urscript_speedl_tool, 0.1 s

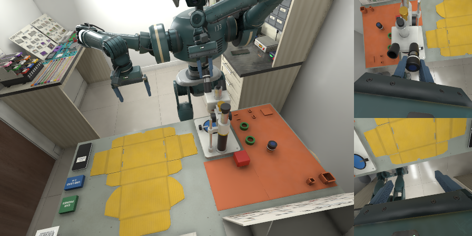R -238 421 547, 0 100 0, -99 0 -15, 110. L 69 403 614, 6 86 -50, -97 16 16, 32. Base. Camera 667, -10 73 68, 99 14 0

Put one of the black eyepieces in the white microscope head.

speedl(in_tool([0.000, 0.000, 0.000, 0.00, 0.00, 0.00]), a=5) # right
rq_move(0) # right
speedl(in_tool([0.000, 0.000, 0.000, 0.03, 0.04, -0.01]), a=5) # left
rq_move(254) # left
set_base([0.000, 0.000, 0.00])
